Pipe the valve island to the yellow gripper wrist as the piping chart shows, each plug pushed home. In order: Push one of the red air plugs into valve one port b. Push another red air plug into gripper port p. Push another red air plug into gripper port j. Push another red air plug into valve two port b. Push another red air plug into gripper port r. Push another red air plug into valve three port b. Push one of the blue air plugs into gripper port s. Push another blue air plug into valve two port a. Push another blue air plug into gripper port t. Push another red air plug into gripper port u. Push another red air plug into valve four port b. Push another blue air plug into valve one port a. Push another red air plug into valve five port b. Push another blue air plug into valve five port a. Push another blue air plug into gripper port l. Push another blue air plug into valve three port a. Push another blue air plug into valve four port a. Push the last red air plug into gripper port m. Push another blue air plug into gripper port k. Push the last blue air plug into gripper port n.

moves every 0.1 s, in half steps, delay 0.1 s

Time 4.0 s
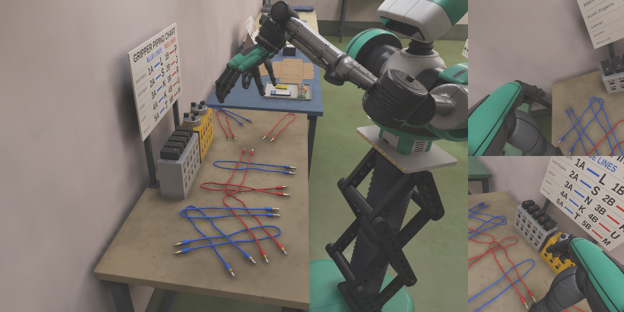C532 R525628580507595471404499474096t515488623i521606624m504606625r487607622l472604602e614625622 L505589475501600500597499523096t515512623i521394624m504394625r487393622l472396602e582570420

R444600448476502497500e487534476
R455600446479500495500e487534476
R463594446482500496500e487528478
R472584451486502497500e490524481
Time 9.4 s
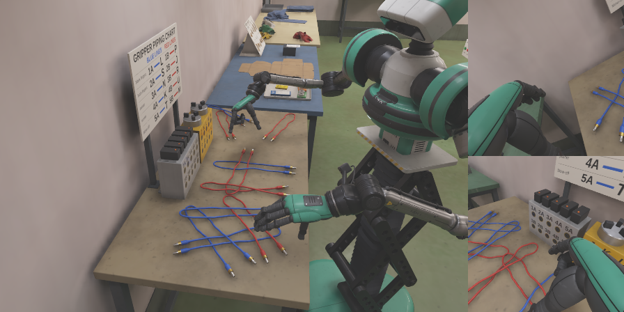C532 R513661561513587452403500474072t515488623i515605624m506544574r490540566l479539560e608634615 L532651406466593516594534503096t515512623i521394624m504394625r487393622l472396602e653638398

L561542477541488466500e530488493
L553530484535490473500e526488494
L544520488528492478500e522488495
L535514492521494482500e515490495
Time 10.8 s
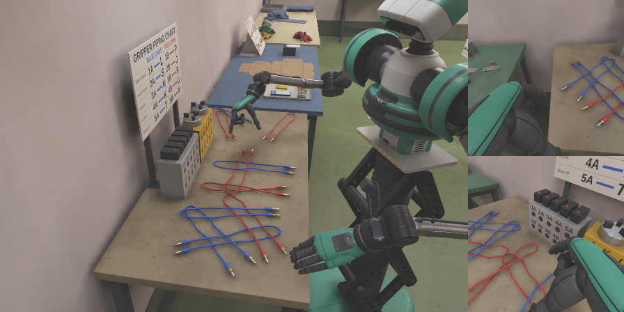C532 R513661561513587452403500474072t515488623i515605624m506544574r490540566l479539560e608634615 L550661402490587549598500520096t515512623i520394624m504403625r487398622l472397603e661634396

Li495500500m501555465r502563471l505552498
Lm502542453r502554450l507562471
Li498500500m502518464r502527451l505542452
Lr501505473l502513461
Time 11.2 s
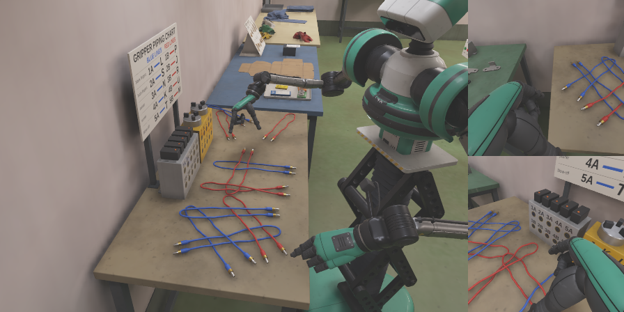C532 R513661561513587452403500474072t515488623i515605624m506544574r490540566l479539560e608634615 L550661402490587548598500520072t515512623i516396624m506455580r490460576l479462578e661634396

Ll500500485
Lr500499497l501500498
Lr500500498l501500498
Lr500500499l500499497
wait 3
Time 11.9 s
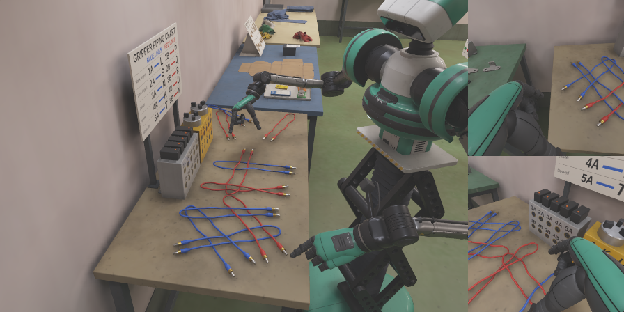C532 R513661561513587452403500474072t515488623i515605624m506544574r490540566l479539560e608634615 L550661402490587548598500520072t515512623i515394624m506457575r490460566l478461560e661634396

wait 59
B500499499
B502492493
B504481482
B507469471
L495496513 B509458461
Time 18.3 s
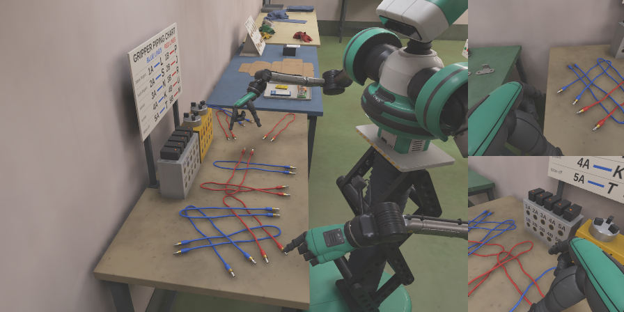C532 R513660576510587452402500480072t515488623i515605624m506544574r490540566l479539560e611634623 L540661415493587550599500514072t515512623i515394624m506457575r490460566l478461560e652634402

B510449453
B511443447
B512440444
B512438442
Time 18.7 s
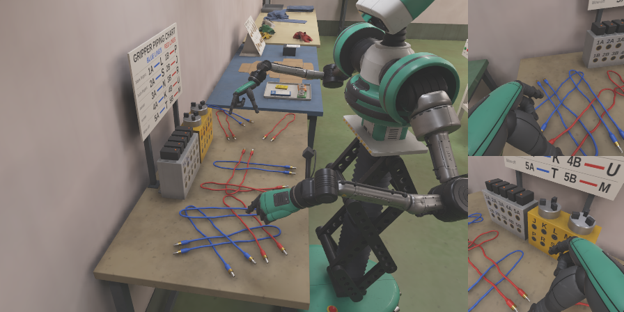C532 R514661614504587450400500494072t515488623i515605624m506544574r490540566l479539560e619634648 L520661450500587550600500500072t515512623i515394624m506457575r490460566l478461560e627634423

B511439443
B511444447
B510450454
B508459462
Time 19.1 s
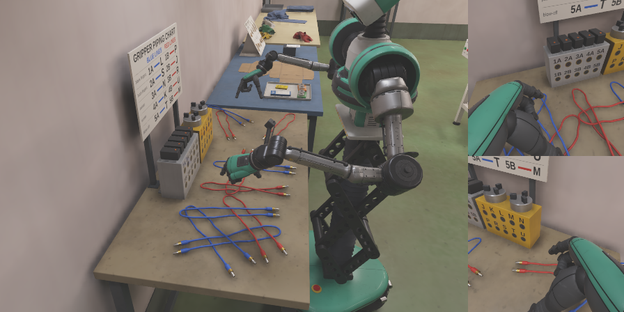C532 R523661655496586450400500509072t515488623i515605624m506544574r490540566l479539560e632634671 L503660492508587549599500485072t515512623i515394624m506457575r490460566l478461560e605634448

B506469471
B504482482
hold
hold
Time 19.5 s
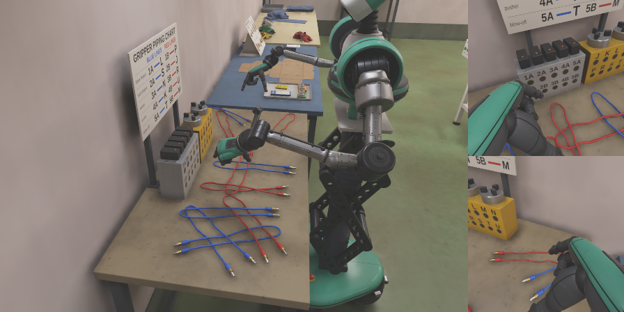C532 R528661669493586450401500515072t515488623i515605624m506544574r490540566l479539560e638634679 L499660508510587548598500479072t515512623i515394624m506457575r490460566l478461560e598634458

hold
hold
hold
hold
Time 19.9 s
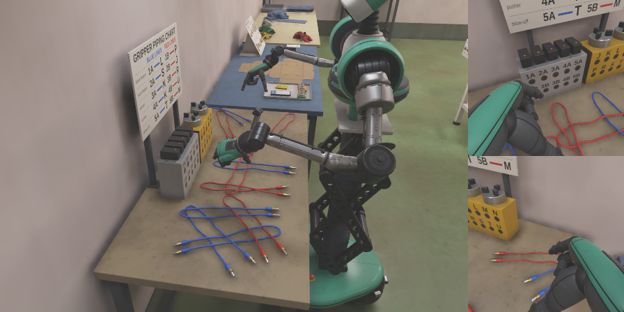C532 R528661668493587451401500515072t515488623i515605624m506544574r490540566l479539560e638634679 L499661507510587549598500479072t515512623i515394624m506457575r490460566l478461560e598634458

hold
hold
hold
hold
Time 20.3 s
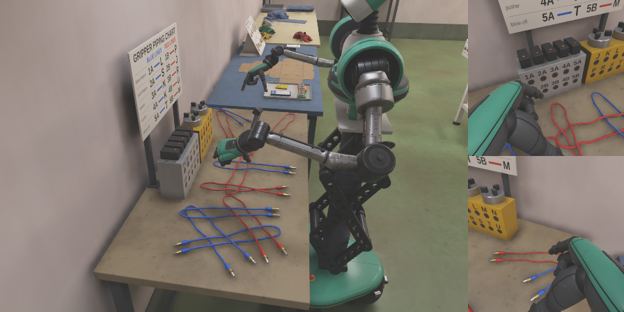C532 R528660668493587451401500515072t515488623i515605624m506544574r490540566l479539560e638634679 L499661507510587549598500479072t515512623i515394624m506457575r490460566l478461560e598634458

hold
hold
hold
hold
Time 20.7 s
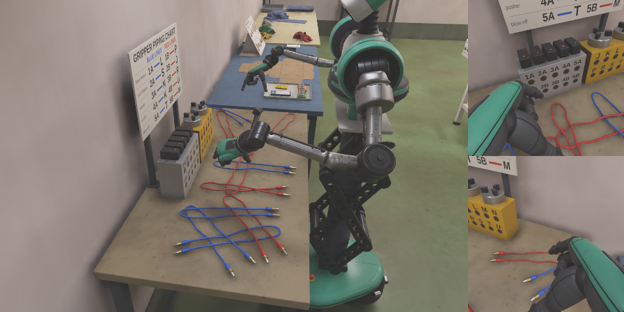C532 R528661668493587451401500515072t515488623i515605624m506544574r490540566l479539560e638634679 L499661507510587548598500479072t515512623i515394624m506457575r490460566l478461560e598634458

hold
hold
hold
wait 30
Rt500504501i500491502 L503500518t500496501i500503501
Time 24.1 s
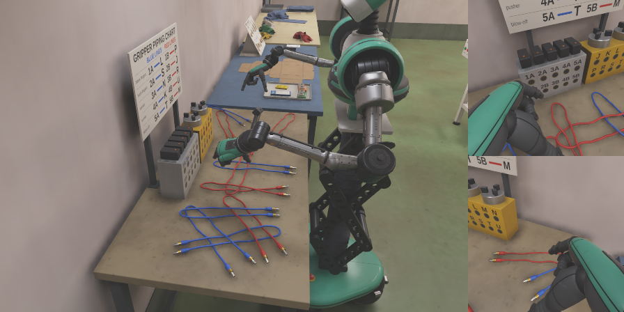C532 R528661668493587451401500515072t515488623i515605624m506544574r490540566l479539560e638634679 L499661507510587548598500479072t515512623i515394624m506457575r490460566l478461560e598634458

Rt500509502i500485502 L507500539t500491502i500509502
Rt500511501i500484497 L515498566t500489501i500511501
Rt500512500i500488493 L519498592500502500500t500488500i500512500
Rt500510496i500490485 L523500610t500490496i500511493
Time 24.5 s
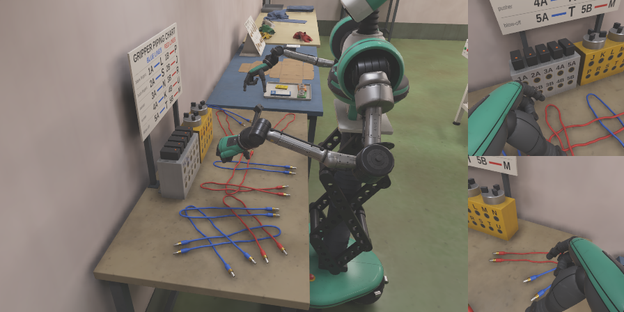C532 R528661668493587451401500515051t515500625i515586622m506544574r490540566l479539560e638634679 L502661520511587548598500479053t515500625i516407625m506457575r490460566l478461560e596636459

Rt500510491i501489486 L524500616t500490491i500513486
Rt500512483i501490490 L526504615t500488483i500512483
Rt500509486i501490496 L525512613500502500500i501510489
Rt501511490i501494499 L523528610t500489490i501510495
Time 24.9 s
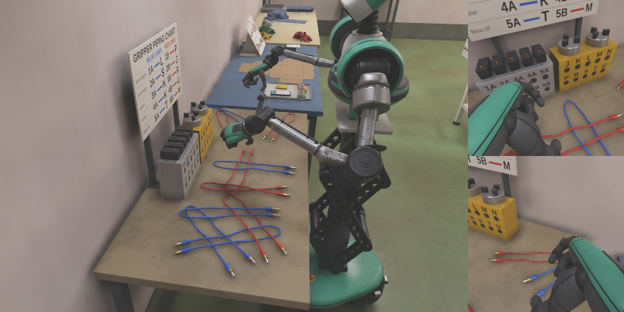C532 R528661668493587451401500515031t516513612i516575608m506544574r490540566l479539560e638634679 L506662542511587548598500478032t516487612i516422610m506457575r490460566l478461560e591642466

Rt501510497i501495500 L522542606t501489496i501507499
Rt501510499i500496500 L521554602t502489499i501505500
Rt500500499i501497499 L521558600t501498500i501504500
Rt500505498i501491496m500500498r500500498l500500498 L523560599500502500500t500501500i500503500
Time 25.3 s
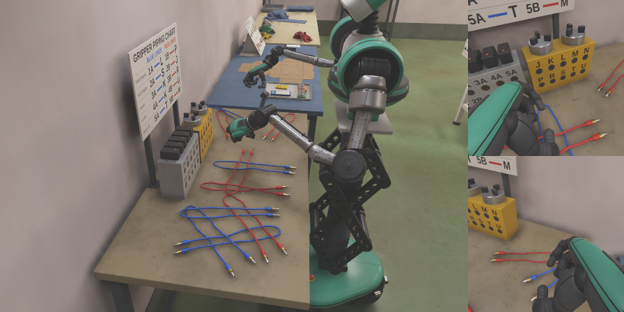C532 R528661668493587451401500515017t517524607i517568608m506544574r490540566l479539560e638634679 L511671564512587548597500477016t517475606i517431608m506457575r490460566l478461560e589651480

Rt500499500i500499500m500499500r500500499l500500499 L522560596t500502500i500502500
Rt501502500m500500501r500500501 L517560580t500498500
Ri500500501m500500501r500500501l500500501 L513562561500500502500t500499500
Rt501509498i502492497m500500498r500501498l500500499 L509564535t500495498i501506498m500500498r500499499l501500499
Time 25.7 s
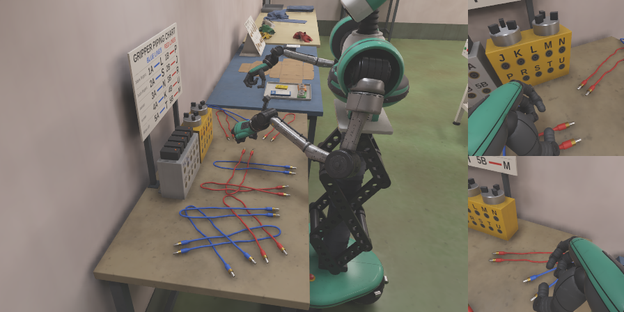C532 R528661668493587451401500515015t517525606i517566607m506543574r490540566l479539559e638634679 L515684583512587548597499476015t517475606i517433608m506457575r490460566l478461560e589656493

Rt500501500i500499500m500500501r500501500l500500501 L503560514t500498500i500501500m500500499r500499500l501500500
Rt500500501i499503501m500500501r500500501 L500546500t500496499i500503499r500500499l500500499
L500530498t500500501i499497501m500500501r500500501l500501500
Ri499503501 L500514498
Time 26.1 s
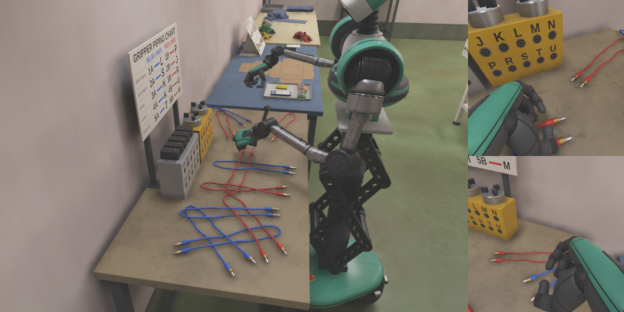C532 R528661668493587451401500515011t518528606i518565607m506543574r490540566l478539560e638634679 L515695586512587548597500476010t517472606i518436607m506457573r490460566l479461559e591657495

hold
Li500499500
Ll500499500
L500502500500500498500
L494510503499502492500
